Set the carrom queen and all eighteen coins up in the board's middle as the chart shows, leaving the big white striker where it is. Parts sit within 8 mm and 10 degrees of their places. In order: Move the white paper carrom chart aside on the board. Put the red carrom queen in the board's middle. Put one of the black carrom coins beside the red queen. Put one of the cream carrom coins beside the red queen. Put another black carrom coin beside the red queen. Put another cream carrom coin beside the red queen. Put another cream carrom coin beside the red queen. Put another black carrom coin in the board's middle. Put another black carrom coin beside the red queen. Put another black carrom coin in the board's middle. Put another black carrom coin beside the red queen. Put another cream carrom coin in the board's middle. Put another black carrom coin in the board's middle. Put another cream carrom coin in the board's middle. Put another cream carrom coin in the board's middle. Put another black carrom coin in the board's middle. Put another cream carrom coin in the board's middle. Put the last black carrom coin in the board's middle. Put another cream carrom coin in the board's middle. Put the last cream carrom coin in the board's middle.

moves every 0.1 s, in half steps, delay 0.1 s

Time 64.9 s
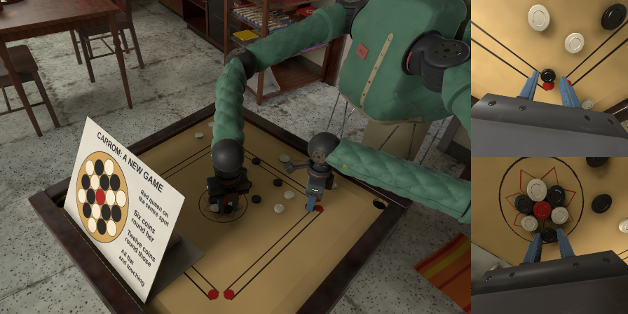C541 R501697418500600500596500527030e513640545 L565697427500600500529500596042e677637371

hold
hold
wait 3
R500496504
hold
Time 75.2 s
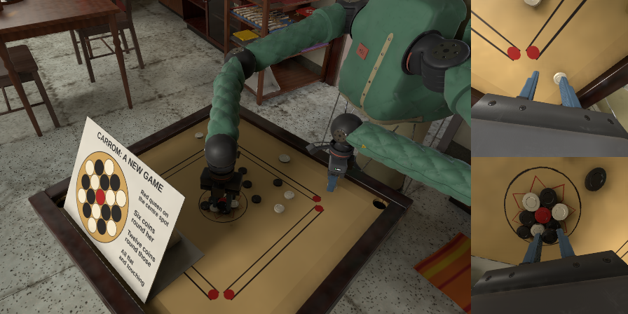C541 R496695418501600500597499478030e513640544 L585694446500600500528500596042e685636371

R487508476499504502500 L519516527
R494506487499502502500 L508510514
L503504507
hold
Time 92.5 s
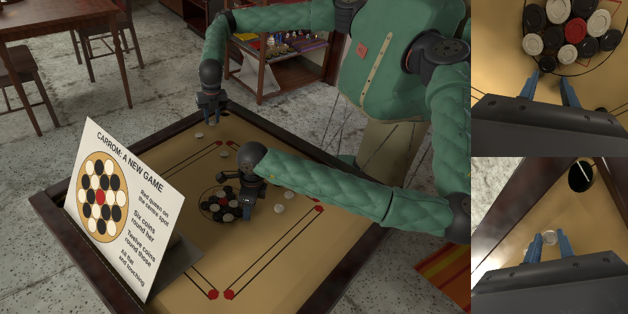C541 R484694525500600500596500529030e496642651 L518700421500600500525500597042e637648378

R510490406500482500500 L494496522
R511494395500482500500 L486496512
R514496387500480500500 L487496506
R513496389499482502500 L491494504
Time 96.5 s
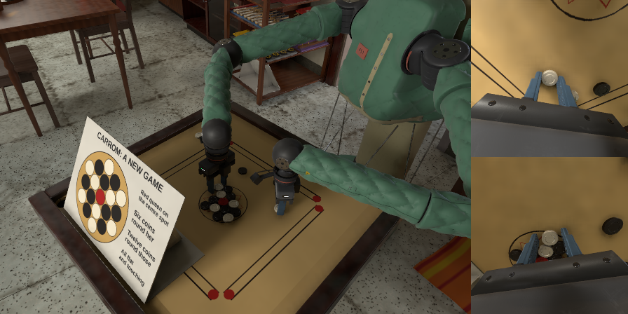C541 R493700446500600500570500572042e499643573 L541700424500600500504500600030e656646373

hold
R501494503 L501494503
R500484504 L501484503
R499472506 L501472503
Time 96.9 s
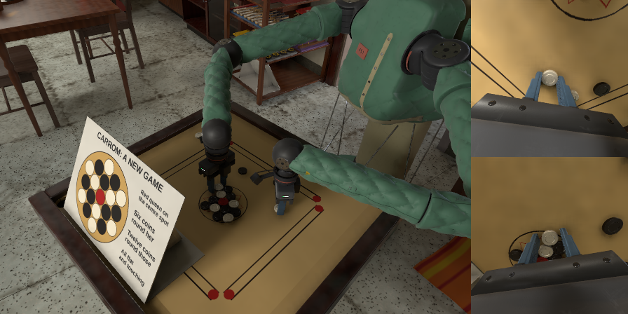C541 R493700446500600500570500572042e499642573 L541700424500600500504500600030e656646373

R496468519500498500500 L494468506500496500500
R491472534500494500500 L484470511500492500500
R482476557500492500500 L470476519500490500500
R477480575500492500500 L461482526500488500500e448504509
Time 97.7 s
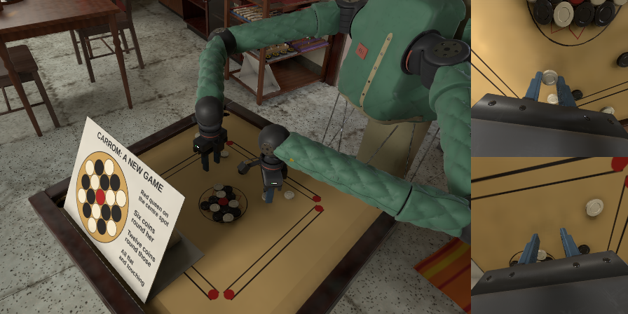C541 R486693469500600500564500577042e493639598 L529693431500600500491500600030e640647377

R469496603500492500500 L446496533500486500500
R469498603500492500500 L446498536500486500500
R470498605501490498500 L450502533500486500500
R472498602501490498500 L458508528500488500500
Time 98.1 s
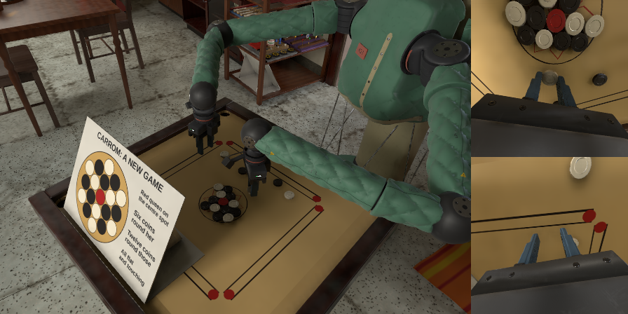C541 R479693490499600499559501581042e491639619 L518693438500600500481500598030e628650381

R473502596500492500500 L466512522499488502500
R477508582500492500500 L477512515499490502500
R483512564500492500500 L488508509
R487512546501494498500 L494502506500498500500
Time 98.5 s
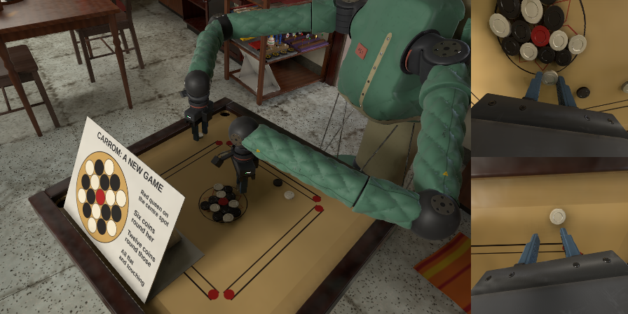C541 R473694508500600500554501584042e492639635 L511696442500600500474500596030e622652384

R494508526
R497504512500498500500 L502498501
hold
hold
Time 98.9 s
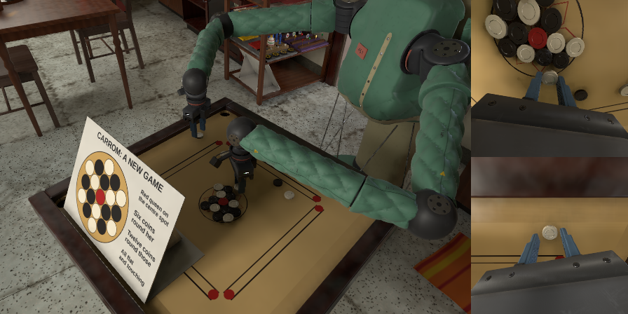C541 R472697513500600500551500586042e493640638 L511697442500600500473500596030e622652384

hold
R501496503
hold
L502496501
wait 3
L500504500
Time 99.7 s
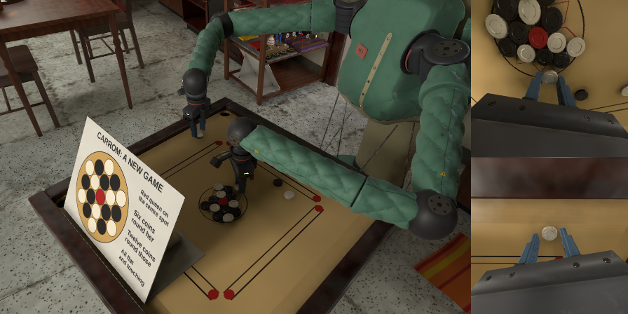C541 R472696513500600500551500586042e493639638 L511697442500600500473500596030e622652384

L497512501
L496516500
L496510500
L497506501
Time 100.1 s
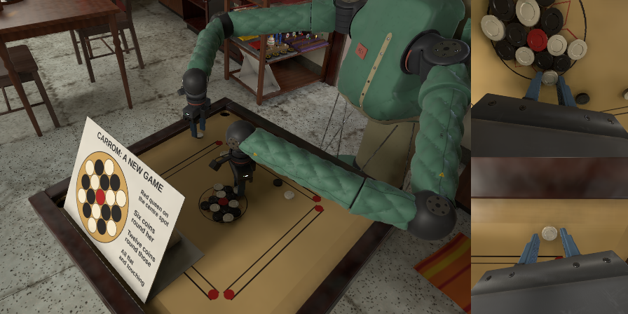C541 R472697513500600500551500586042e493639638 L510700441500600500473500596030e622654384

L499502502500500500515
L501498503500500500512
hold
hold
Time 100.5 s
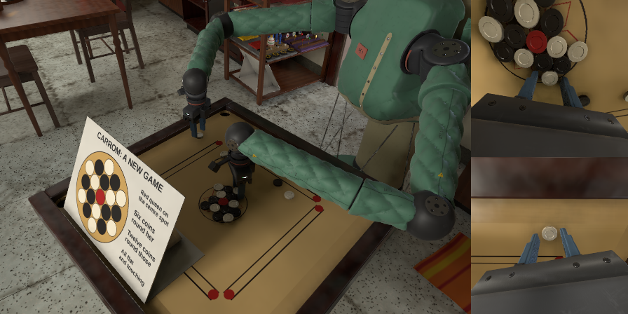C541 R472696513500600500551500586042e493639638 L510700441500600500473500596042e622654384

hold
L502486501
L504472505e490490501
L505466524500506500500e484488504
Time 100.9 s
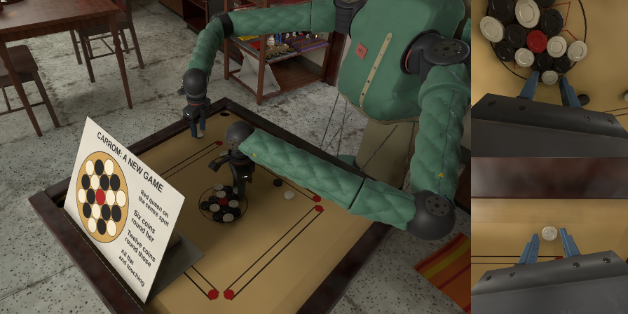C541 R472697513500600500551500586042e493639638 L510698442500600500473500596042e622653384

L506470548500512500500
L509482580500518500500
L512494600500520500500
L511504595500520500500
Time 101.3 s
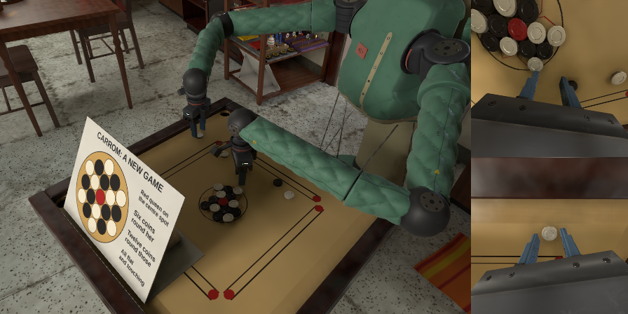C541 R472697513500600500551500586042e493639638 L511695456500600500484500599042e616653387

L507508567500516500500
L505508538500510500500
L503504518500506500500
L503500507
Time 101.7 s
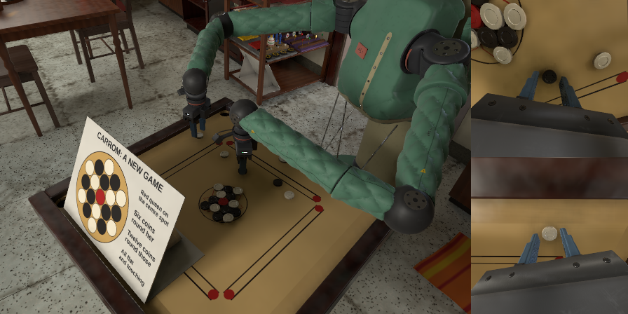C541 R472696513500600500551500586042e493639638 L512697465500600500492500600042e612655389

hold
hold
hold
L503506499
L505514499
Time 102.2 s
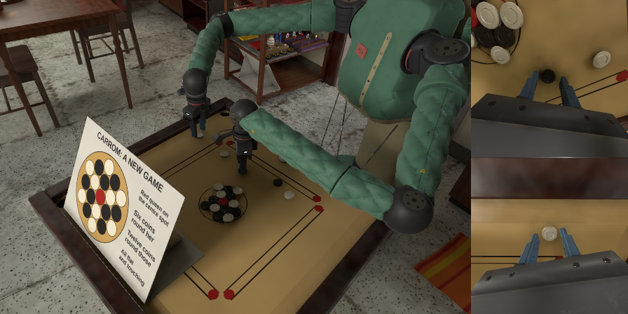C541 R472696513500600500551500586042e493639638 L513697465500600500493500600042e612655389

L505516499
L503510502
L502504501
hold
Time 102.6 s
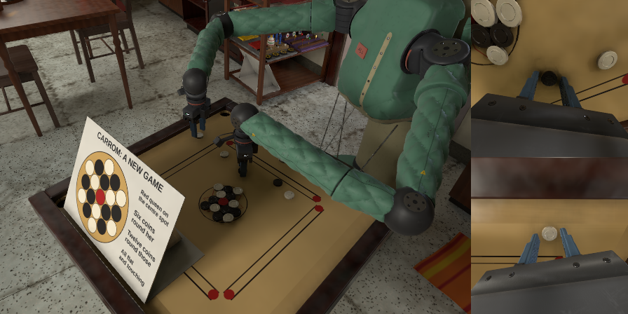C541 R472696513500600500551500586042e493639638 L513700465500600500493500600042e613657389

hold
L501496503500500500481
hold
hold
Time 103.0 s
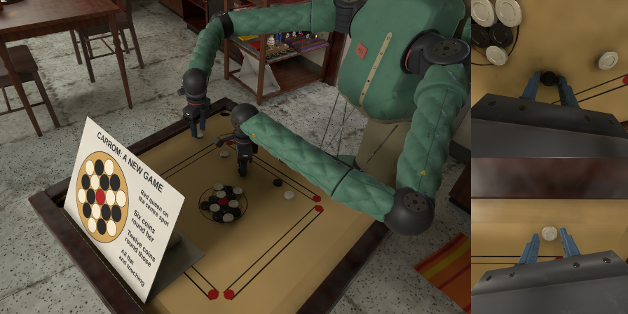C541 R472696513500600500551500586042e493639638 L513700465500600500493500600030e613657389

L502498501
L502496501
L502486501e493492500
L500474500
L489468491500504500500
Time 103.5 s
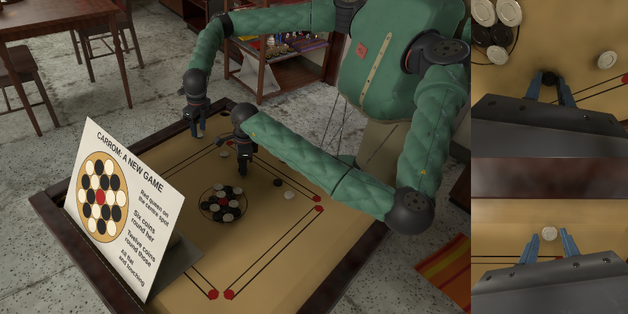C541 R472697513500600500551500586042e493639638 L513697465500600500493500600030e613655389

L475470480500510500500
L456476465500516500500
L441482451500520500500
L427488438499520502500
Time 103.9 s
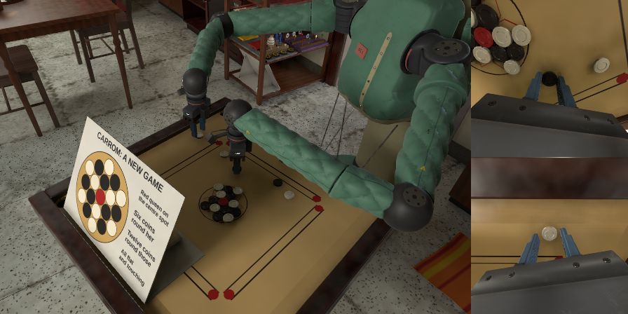C541 R472696513500600500551500586042e493639638 L503693456501600500505500600030e609652390

L420494434499520502500
L426502437499520502500
L431508443499520502500e463492520
L447512457499518502500
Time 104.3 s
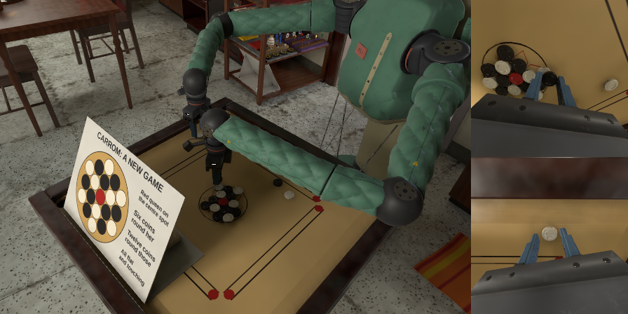C541 R472697513500600500551500586042e493639638 L489694445500600501517499599030e604649392

L463512469499514502500
L480508483499510502500
L491502492
hold
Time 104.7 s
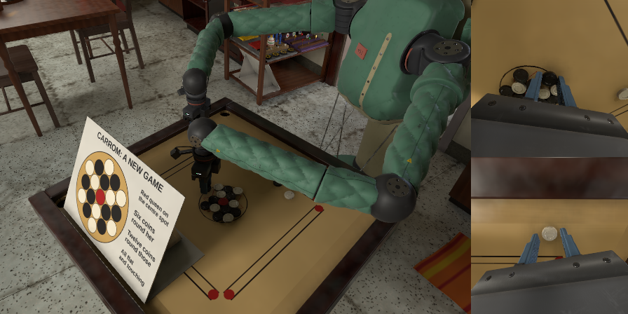C541 R472696513500600500551500586042e493639638 L484696440500600500525500597030e601649394

hold
hold
R501506503 L504506500
R500514504 L504514500
R498514503 L507516500
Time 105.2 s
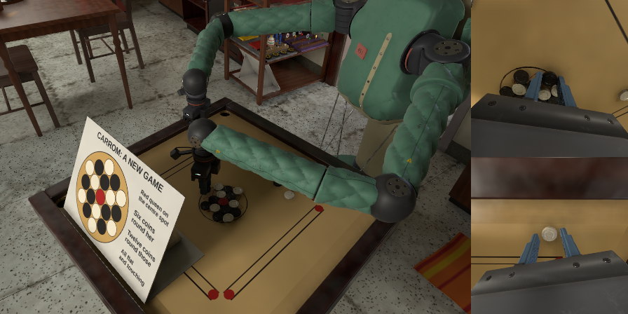C541 R472698514500600500551500586042e493640638 L484698440500600500525500597030e602650394

R499510502 L506510501
R502504501 L504504500
R502502501 L504502500
hold
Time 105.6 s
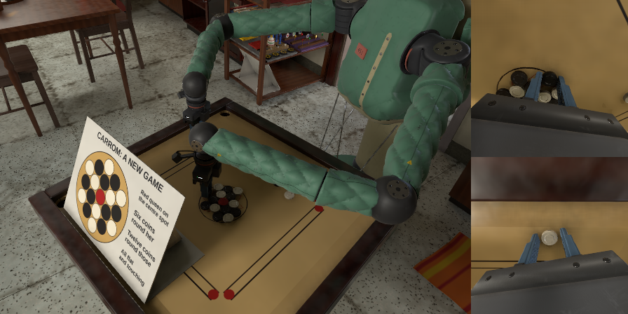C541 R472700514500600500551500586042e493641638 L485700440500600500525500597030e602651393

R502498501500500500481 L502498501500500500515
R502498501 L501498503500500500512
hold
hold
